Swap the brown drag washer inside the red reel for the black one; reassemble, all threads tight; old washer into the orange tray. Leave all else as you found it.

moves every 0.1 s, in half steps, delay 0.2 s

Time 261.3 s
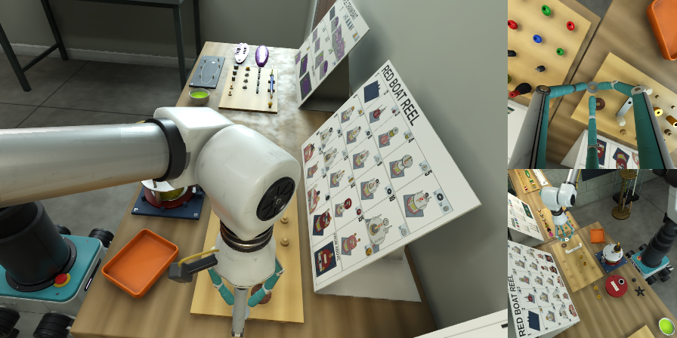C542 R503626303500600500505500600027t500480700i517510699m482510699e424523264

Re506500507
hold
Ri501501501
hold
Rm500501501
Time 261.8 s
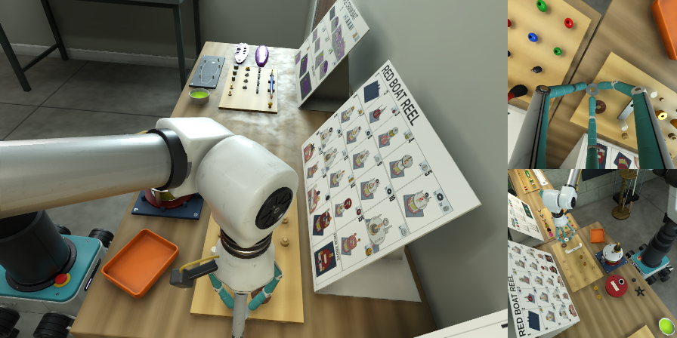C542 R503627303500600500505500600027t500480700i517510699m482510699e424523264

hold
Rt500505500i496498500m504498500
Rm505498500
Rt500501500i499500500m501500500
Rt500505498i492496498m506497498
Rt500509497i487493496m511494496
Rm511493496
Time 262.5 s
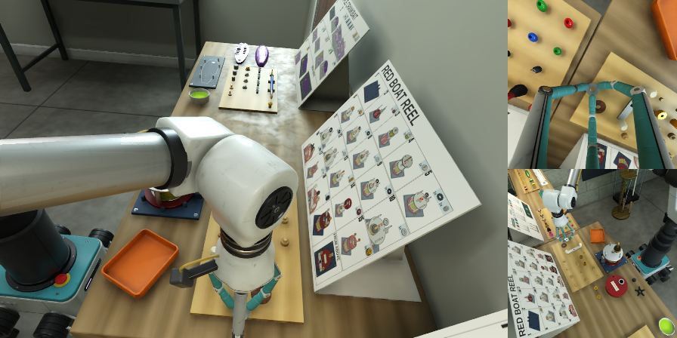C542 R503627303500600500505500600022t500484700i516509700m485509699e424523264

R497500501t500507498i488493496m511493496
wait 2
R497498501
R497494501
R497492501
R497486501
R497480501
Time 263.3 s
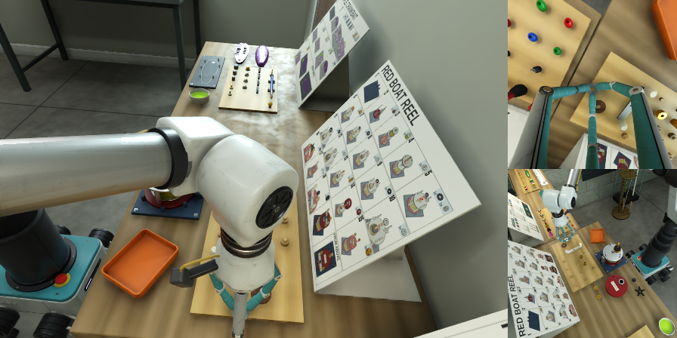C542 R503627303500600500505500600016t500487698i514507699m487507699e424523264

R497478501
hold
hold
R499496504
hold
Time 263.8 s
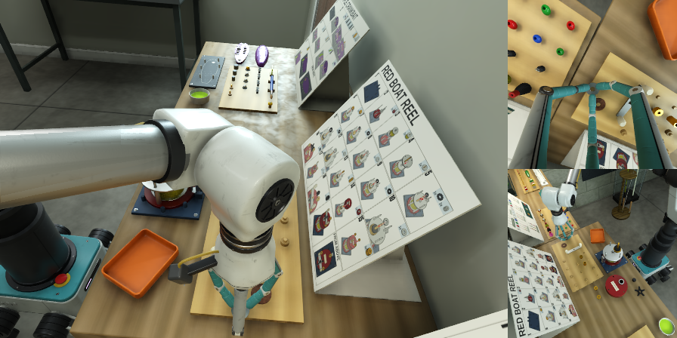C542 R503624302500600500505500600016t500487698i514507699m487507699e423522264

hold
R497464501t500506498i489495497m509495497e499484504
R497428503t500505498i491496497
R495386507t500505499m508496498
R488370515t500504499i492496497m507496498e481448504
R477368532499500502500
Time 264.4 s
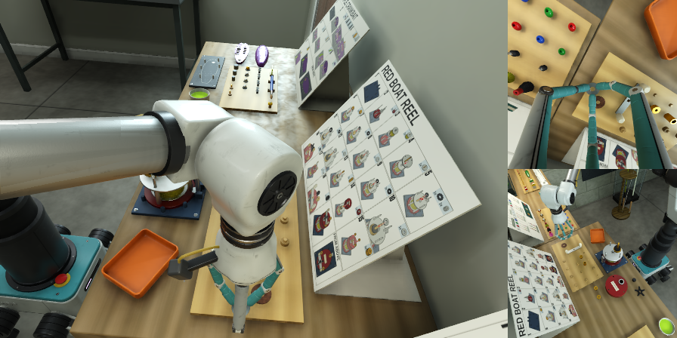C542 R503617303501600500505500600016t500487698i514507699m487507699e422518264

R460376553i493497498m506496498
R440402578
R425432595e484458509
R415462609t500503499e489462513
R411482616m506497498e494466517
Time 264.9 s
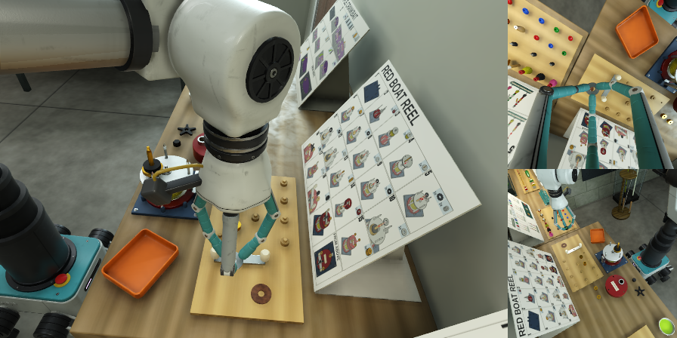C542 R496593312500600500505500600016t500487699i514507699m487507699e417506265

R410492618e500470522
R408498617e503472525
R410498618e509470533
R408498617
R410498618
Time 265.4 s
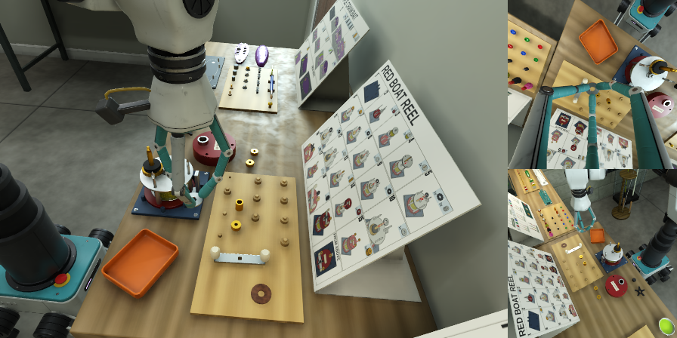C542 R478590335500600500505500600016t500487699i514507699m487507699e417498270

R410498618
R411502614e520470559
R416504607e519470563
R434512584
R454516558
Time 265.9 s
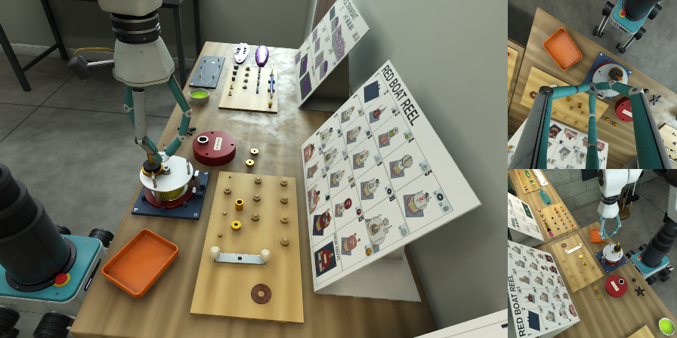C542 R461590357500600499505501600016t500487699i514507699m487507699e420493280

R476516529
hold
hold
hold
hold
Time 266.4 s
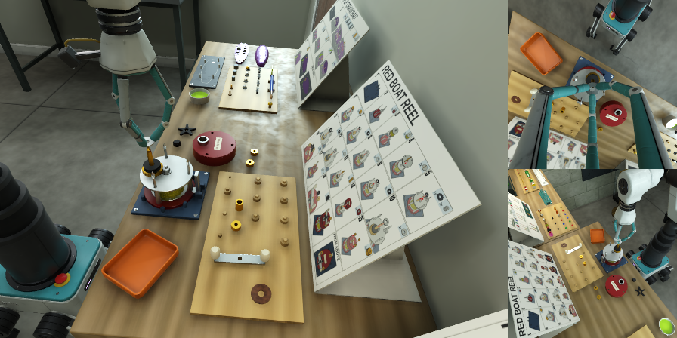C542 R452593369500600500505500600016t500487699i514507699m487507699e423490288

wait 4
R499508502
R499518502
R499522502
R499522502
R497526501
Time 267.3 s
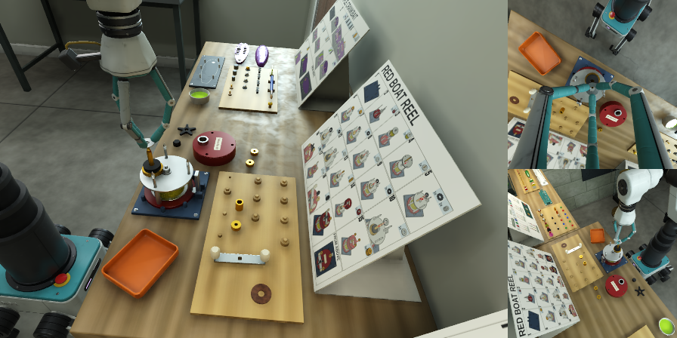C542 R452594369500600500505500600016t500487699i514507699m487507699e423491288

R497536503
R497542503e513514505
R499544502
R497536501
R497526501
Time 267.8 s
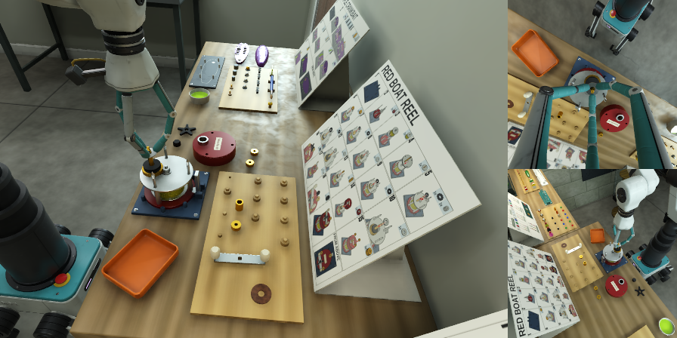C542 R452602369500600500505500600016t500487699i514507699m487507699e426494289

R497516501
R499508502
hold
hold
hold
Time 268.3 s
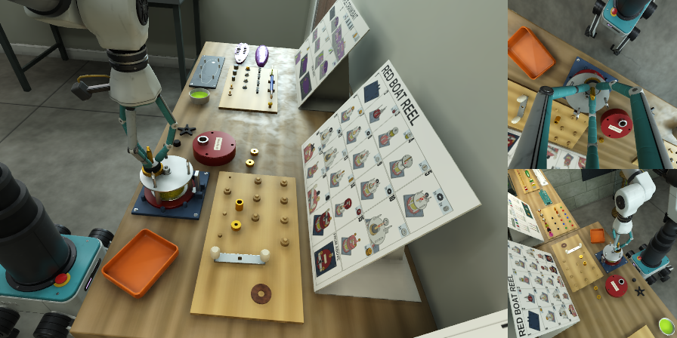C542 R452607369500600500505500600016t500487699i514507699m487507699e428496290

hold
hold
R497498501
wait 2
Rt500502499i494498498m505497498
Rt500498500i498500499m501499499
Rt500494501i502502500m497502500
Rt500493501i504503500m495503500
Rm495503501
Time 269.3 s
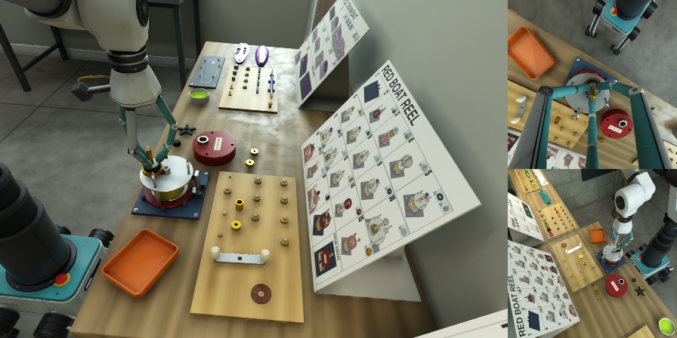C542 R452607369500600500505500600018t500484699i514508699m487508699e428496289

hold
hold
R499494502
R499480502
R499460502
R497444503
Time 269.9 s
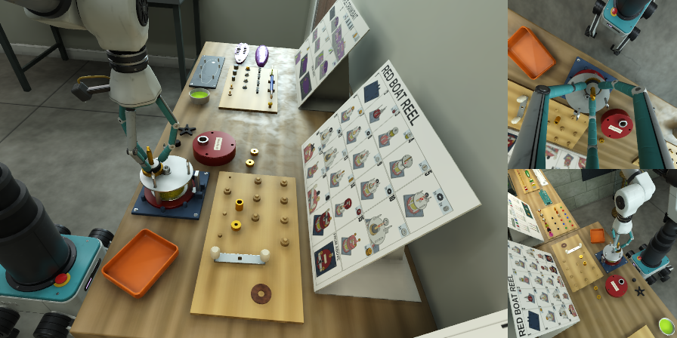C542 R452606369500600500505500600028t500480699i517510699m482511700e428496289

R497434503e476474491
R513436499
R541440492
R579454483
R614472475e517522500
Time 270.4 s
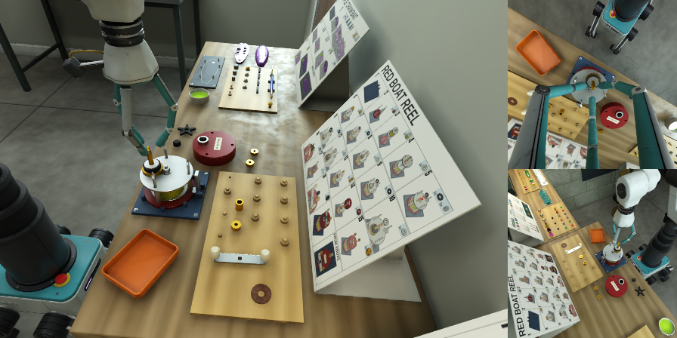C542 R453596368500600500505500600028t500480699i517510699m482511700e424492288

R640490470e530532511
R652500466e537538521
R648520467
R638548469499500497500
R613582475e552574526
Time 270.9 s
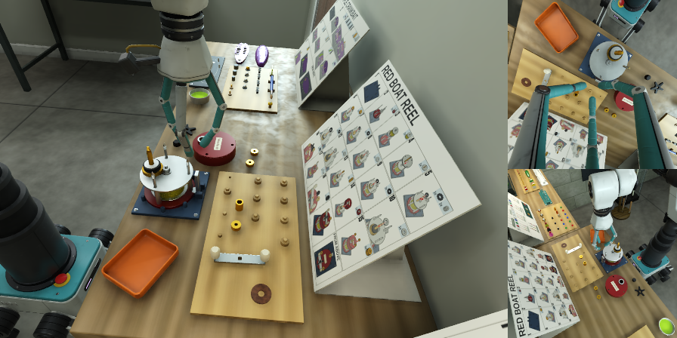C542 R482592362499600500505500600028t500480699i517510699m482511700e430498290

R580614481e547576522
R545618489e535566514
R519600496e525552507
R504566501
hold
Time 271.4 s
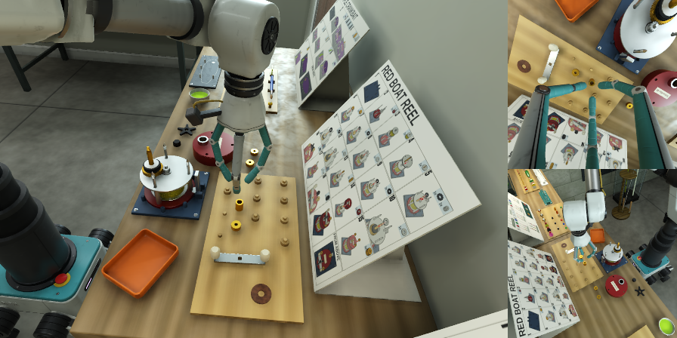C542 R499612358499600500505500600028t500480699i517510699m482511700e438512294

hold
R499500502
hold
hold
hold
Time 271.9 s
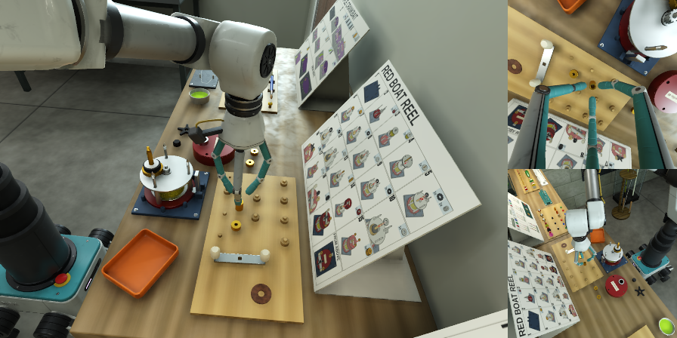C542 R499617358500600500505500600028t500480699i517510699m482511700e439514294

hold
R497510501
R499522502
R498534499
R500536500
R497530501
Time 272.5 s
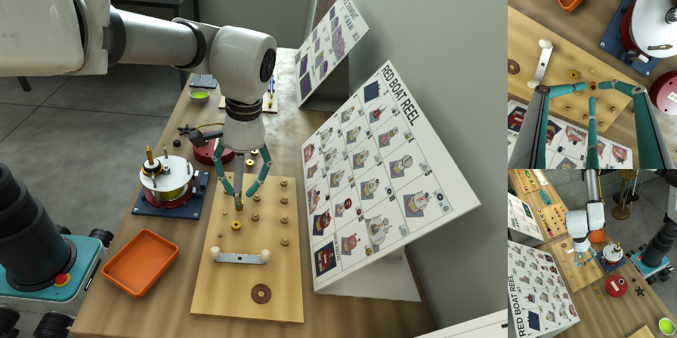C542 R499619358500600500505500600028t500480699i517510699m482511700e440515294

R497522501
R499514504
R499508502
hold
hold
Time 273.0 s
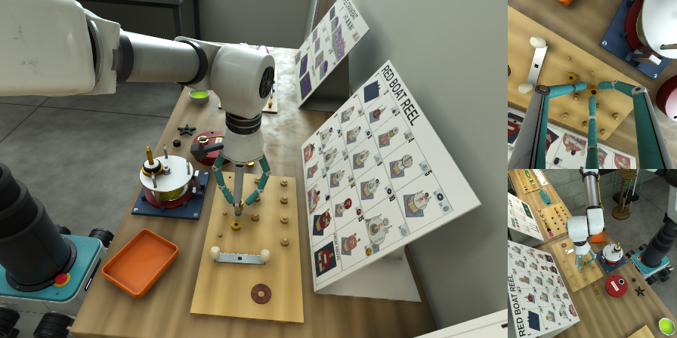C542 R499625358500600500505500600028t500480699i517510699m482511700e441518295

hold
Rt500502500i498499500m503498500
Rt500504500i496498500m505497500
Rt500504500
Rt500504500i496498500m505497500
Rt500504500i496498500m505497500
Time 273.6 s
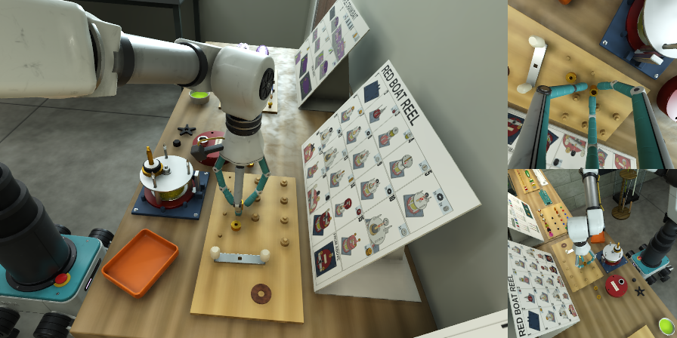C542 R499626357500600500505500600021t500483699i515509699m486508700e441519295

Rt500504500i496498500m505497500
Rt500504500i501500500m500500499
Rt500502500i497498499m504498499
Rt500505498i491495497m509495497
Rt500505498i488494496m511494497
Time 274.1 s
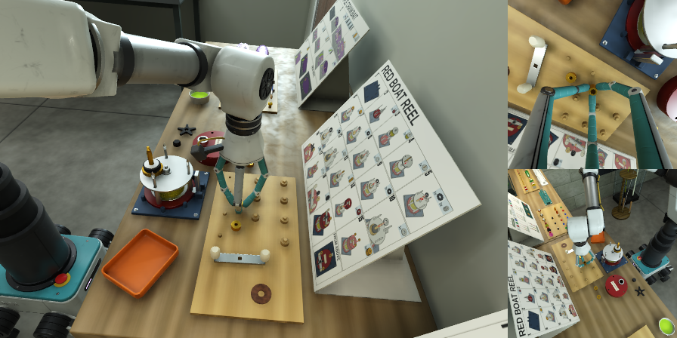C542 R499626357500600500505500600014t500488700i513508700m489506700e441519295

Ri489494496m509496497
R497496503t500505498e500496504
R497494503i491495496
R497490503
R499486502
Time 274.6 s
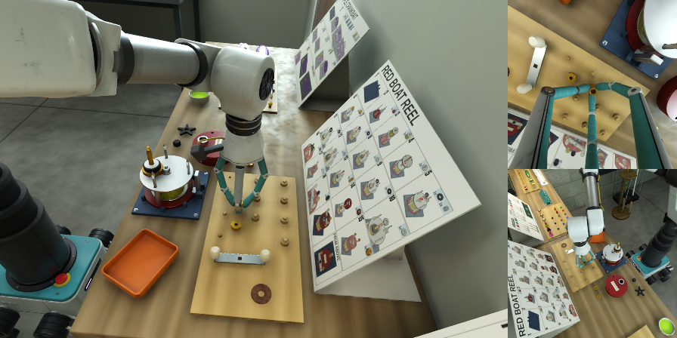C542 R499625358500600500505500600011t500488699i512507699m490505700e441518295

R499484502
R499476502
R497452501
R497420503i491495497m509497496
R492388503e477448493
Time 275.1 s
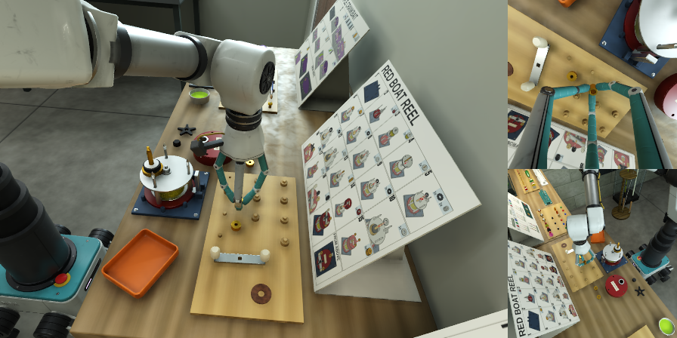C542 R499622358500600500505500600011t500489699i512507699m490505700e440516295

R483368506e472436496
R458366510e465430491
R432376517
R399406523
R377436530e455446472
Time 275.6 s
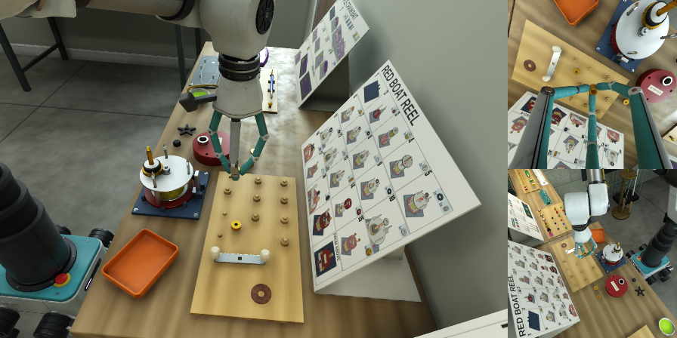C542 R494597359500600500505500600011t500489699i513507699m491505699e433503292

R361466533e458454475
R356484535e460456481
R356496535e466466483
R366502532e472472489
R394512526e482482495
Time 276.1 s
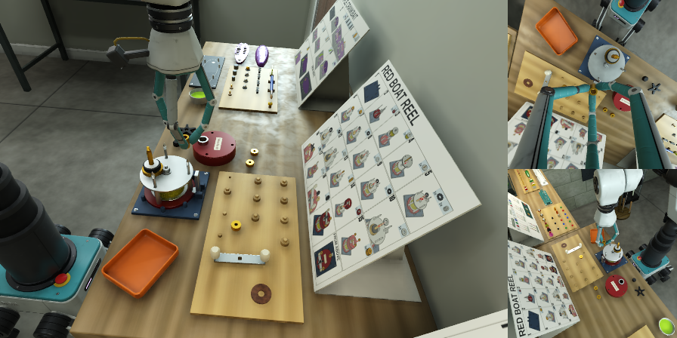C542 R470589364501600500505500600011t500489699i513507699m491505699e426494288

R427518517i490496497m509498498
R462516511
hold
hold
hold
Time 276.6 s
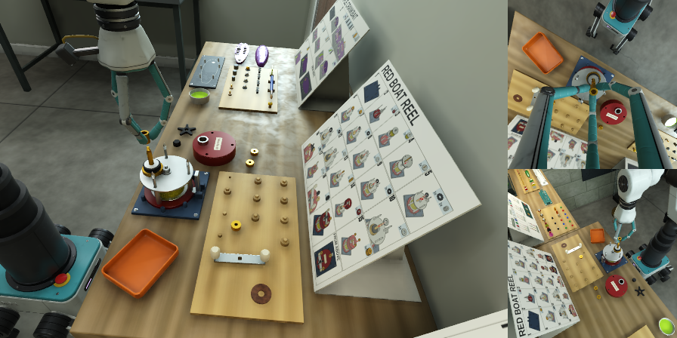C542 R452592368500600500505500600011t500489699i513507700m491506700e422489288

R497498501
hold
Rt501503499m508496496
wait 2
R501506503i489495496m508497497
R504512501
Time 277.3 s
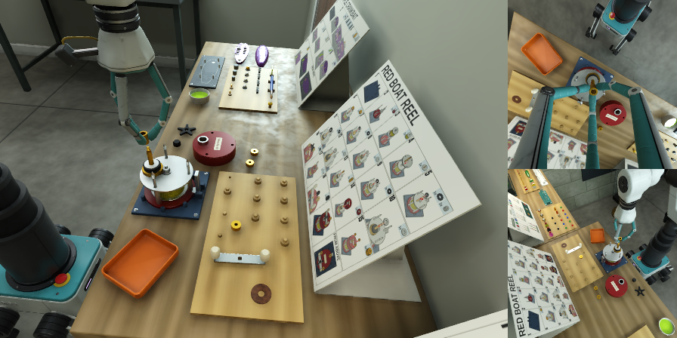C542 R452592368500600500505500600011t500489699i513507699m491505699e422489287

R504516501
R501514503
R499514502
R497514501
R497524501
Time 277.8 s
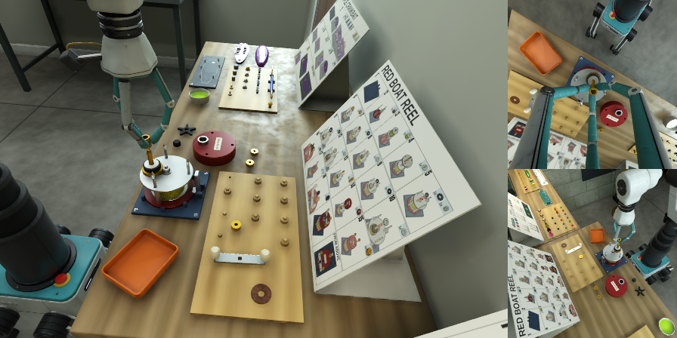C542 R453595368500600500505500600011t500488699i512507699m491505699e423491288

R497532503
R499540504
R497542501e513514505
R497534501e511512504
R497524501
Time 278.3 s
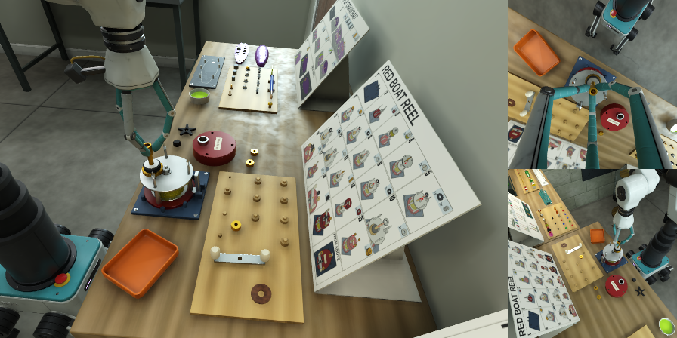C542 R453600369500600500505500600011t500488699i512507699m491505699e425493288

R497516501m509498497
hold
R497504501
hold
hold
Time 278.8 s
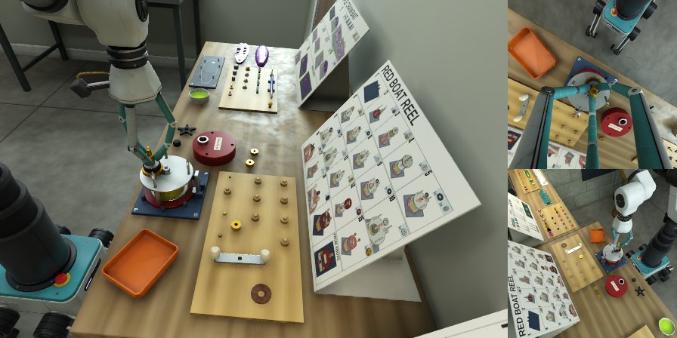C542 R453606369500600500505500600011t500489699i512507699m490506699e427495289

hold
Rt500502500i495498499m504499499
Rt500499500i499500500m500499500
Ri501500500m499500500
Rt500498500i501500500m499501500
Rt500498500i502501500m499501500
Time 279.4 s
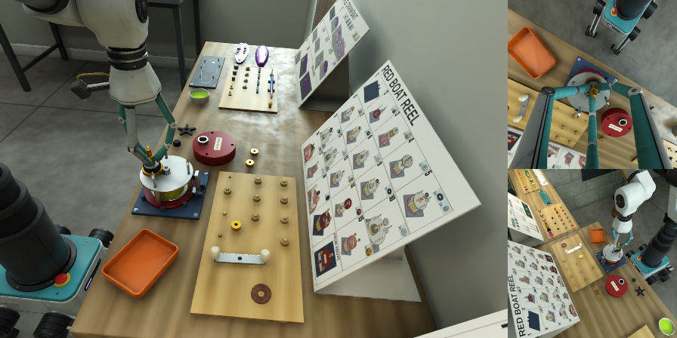C542 R453606368500600500505500600013t500488699i513508700m490506699e427495289

Rt500497500i502501500m498501500
hold
Rt500498500m498502499
R499496502m498501500
R499490502t500498500m498501500
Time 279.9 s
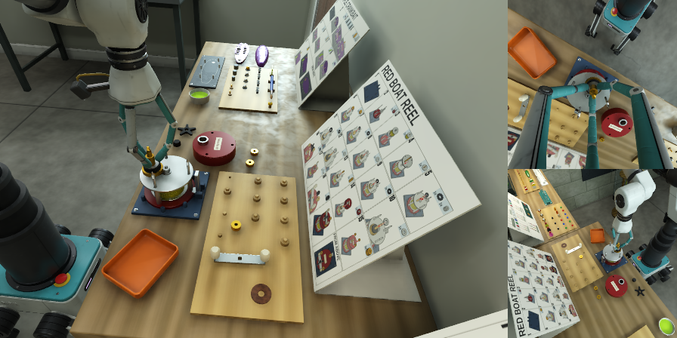C542 R453606368500600500505500600020t500484699i515509700m487508699e427495289

R499480502t500499501
R499464504t500499501
R497452503
R497444503
R497452501
R499470502
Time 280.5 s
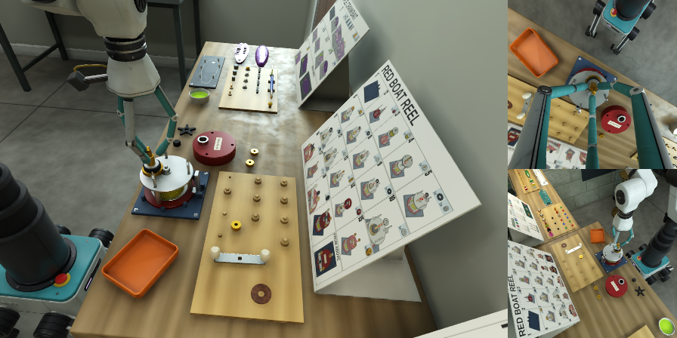C542 R453601368500600500505500600023t500482700i515509700m485509699e426493288

hold
hold
hold
hold
R514482525500492500500t500495500i505503500m495503500e505494519
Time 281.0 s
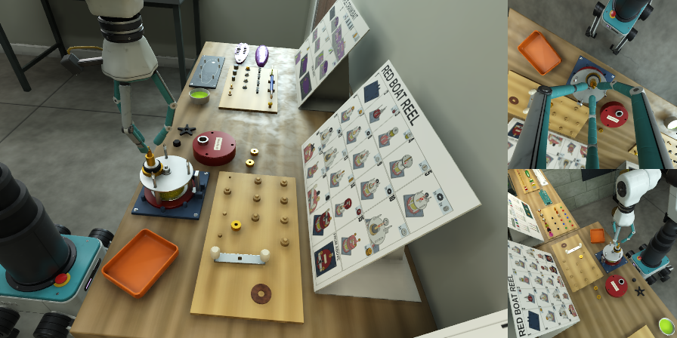C542 R453595368500600500505500600023t500482700i516509700m485509699e424492287

R534468551500482500500t500489500i509505500m490506500
R559466587500474500500t500485500i513507500m487508500
R575480612498468499500t500484500i514508500m486508500e556522601
R584494626498466499500t500484500i515509500m486508500e562534618
R589502632501464498500t500484500i515509500m485508500e559542625
R586516627501464498500t500483500i515509500m485509500e554554621
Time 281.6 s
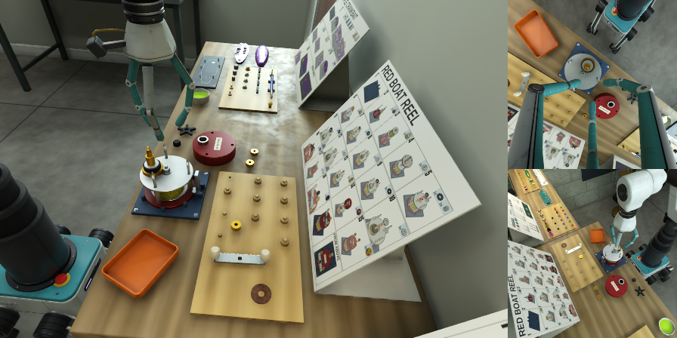C542 R461591379500600500493500600055t500465700i529517700m471517699e429492298

R578538615501464498500t500483500i515508500m485509500e551568614
R558578584501464498500t500484500i515508500m485509500e546578586
R534608551501466498500t500488500i511506500m489506500e536576550
R513608522501472498500e526562523
R502584507501480498500
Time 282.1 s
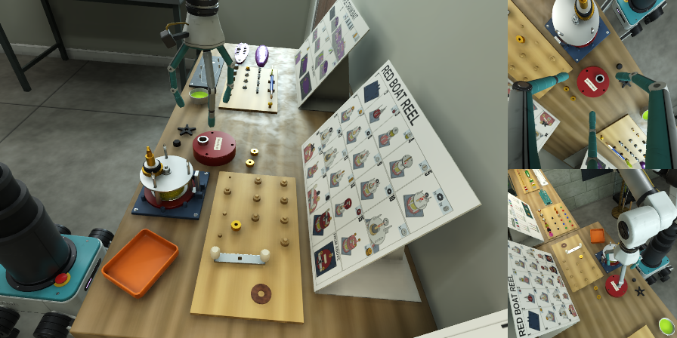C542 R478597404499600499467501594112t500437700i554531700m446531700e441504324

R497548501
hold
hold
hold
hold
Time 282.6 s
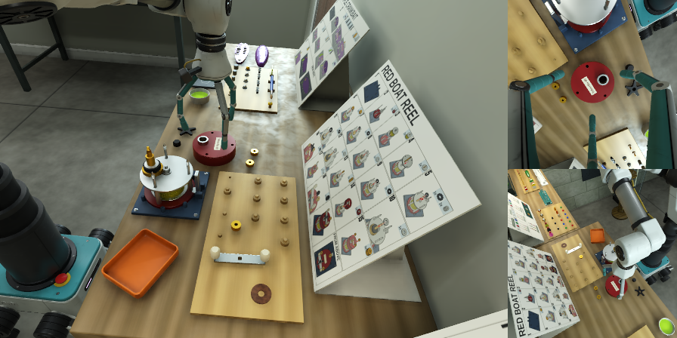C542 R480613407500600499454501589125t500431700i560534700m441534700e445512327

R499520502501498498500
R499542502
R497562501
R497562501
R497550503e509530505
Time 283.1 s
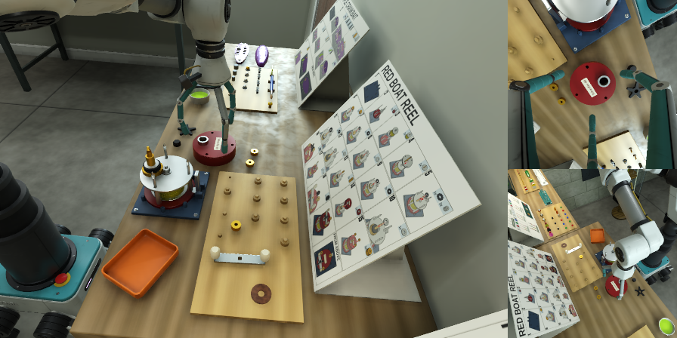C542 R481617407500600500454501589125t500431700i560534700m441534700e445514327

R497532503500500500500e504516506
R499518502
R499510504
R499504502
hold
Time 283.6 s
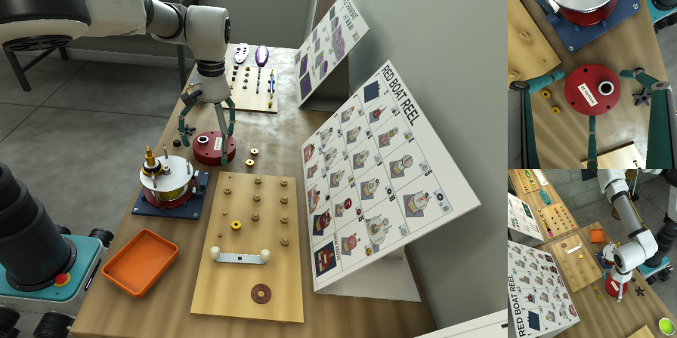C542 R480626407500600500454500589125t500431700i560534700m441534700e447519328

hold
Rt500501500i499500500m502499500
Rt500504500i497499500m504498500
hold
Rt500504500i497498500m504498500
Rt500504500i497498500m504497500
Rt500504500m504497500
Rt500504500i497498500m504497500
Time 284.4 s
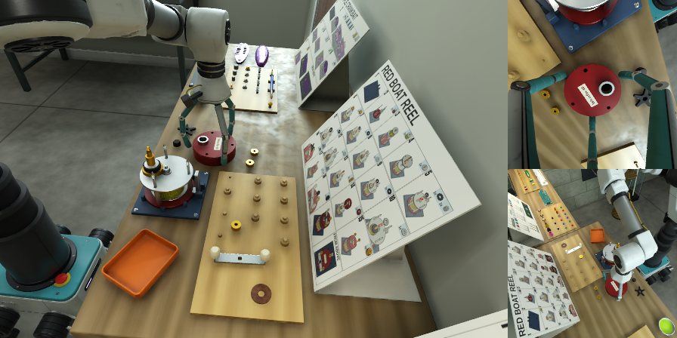C542 R480626407500600500454500589114t500436700i556532700m446531700e447519328

Rt500504500m504498500
Rt500504500i497498500m501500500
Rt500502500m504498500
Rt500507500i490494500m511493500
Rt500513499i483490499m518489499
Rt500515499i481489499m519488499
R497496501
R497494501t500513500
R497490501
R499488502
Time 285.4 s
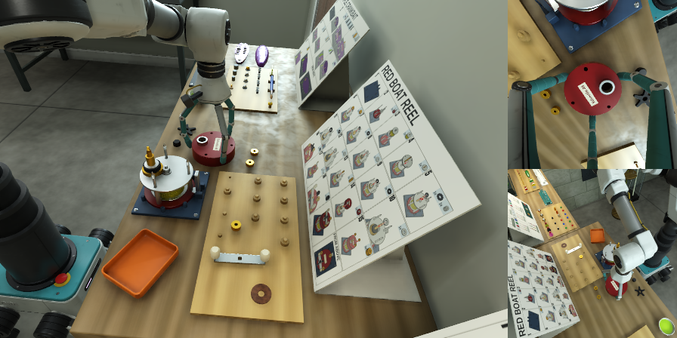C542 R480626407500600500454500589106t500441699i553531700m449529700e447519328

R499484502
R499476502
R497450503
R497418503
R497386503e482448491
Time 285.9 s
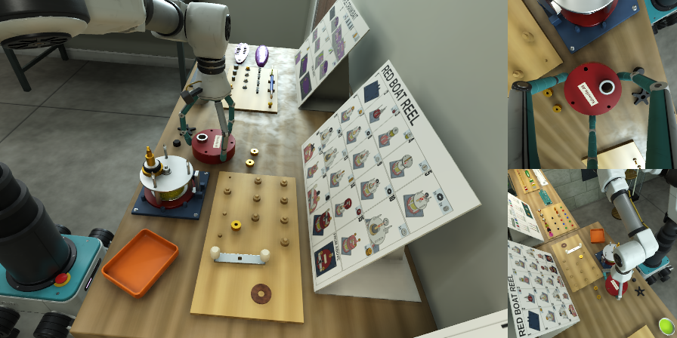C542 R480622407500600500454500589106t500441699i553531700m450529700e446517327

R496364499e476436489
R492356488e472432479
R481360471e470436461
R462392436499498502500e468444428
R447428405e464452398
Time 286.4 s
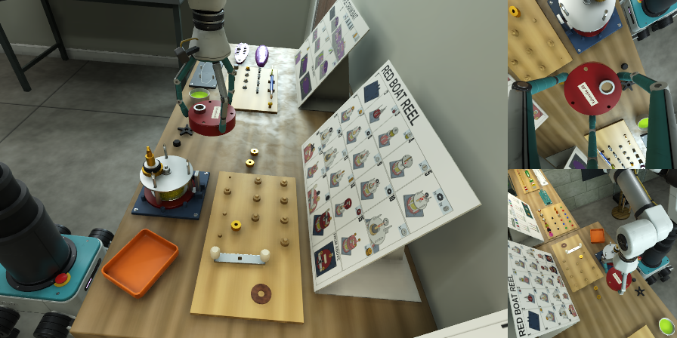C542 R479596405501600500454500589106t500441699i553531700m450529700e441504323

R434464381e458462375
R429484372e455476367
R427496371e452488368
R431502379e450496378
R445510408
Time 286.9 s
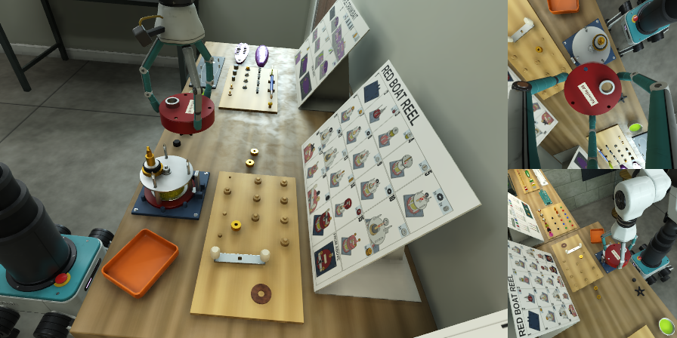C542 R468587384501600500453500588106t500441699i553531700m450529700e434497304

R462518438
R481516471
hold
hold
R497498503
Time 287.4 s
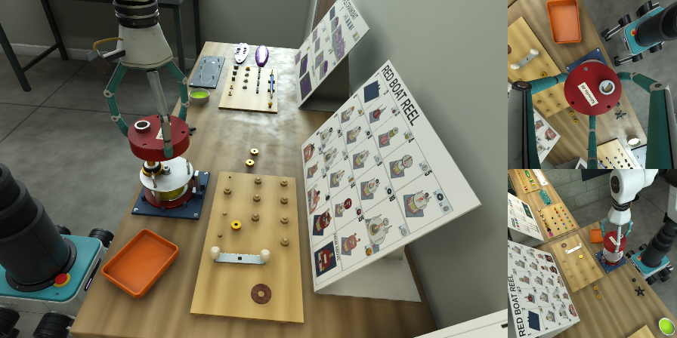C542 R459590368500600500453500588106t500441699i553531700m450529700e426497286

hold
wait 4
R500506504500498500500
R500512504
R500516504
R501514503501498498500
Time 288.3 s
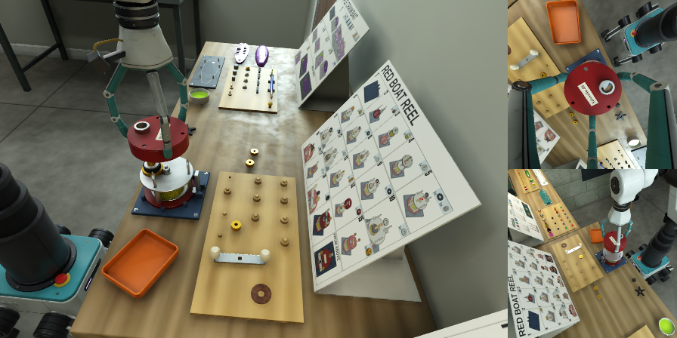C542 R459591368500600500452500588106t500441699i553531700m450529700e427498286

R499512504
R497514501
R497524503
R497536501e510516502
R497546501e512518502
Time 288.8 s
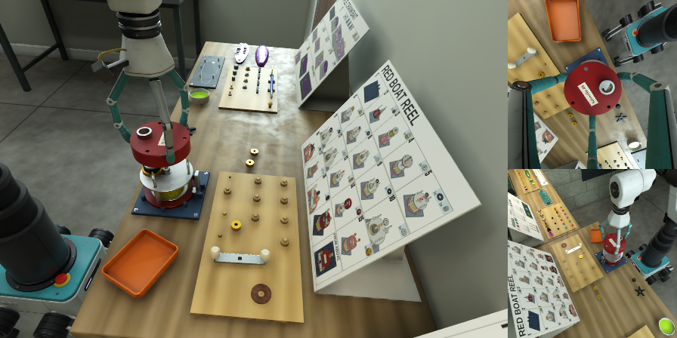C542 R460594369500600500452500587106t500441699i553531700m450529700e428499286

R499550502e512518502
R497550503
R499548502
R499538502
R499528502
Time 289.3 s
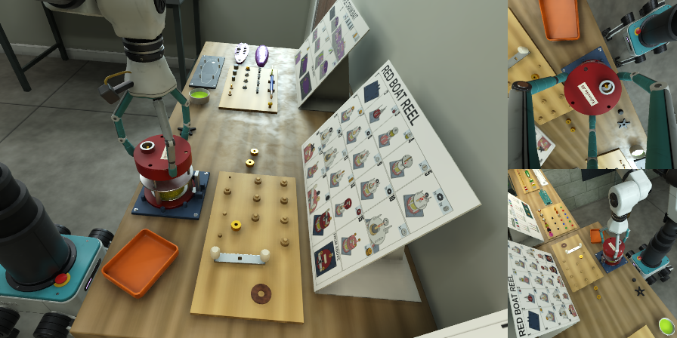C542 R460603369500600500452500587106t500441699i553531700m450529700e430502287

R497516503
R497510501
hold
hold
hold
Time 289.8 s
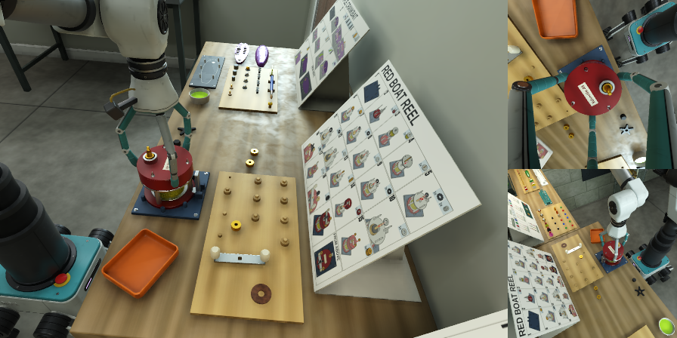C542 R460610369500600500452500588106t500441699i552531700m449529700e432505287

Rt500510500i487491500m514491499
Rt500503500i496497500m505497500
Rt500499500i501500500m499500500
Rt500499500i501501500m499501500
Rt500498500i501501500m499501500
Rt500498500i502501500m498501500
Rt500494500i505502500m495503500
Rt500494500i505502500m495503500
Ri502501500
hold
Ri500499500
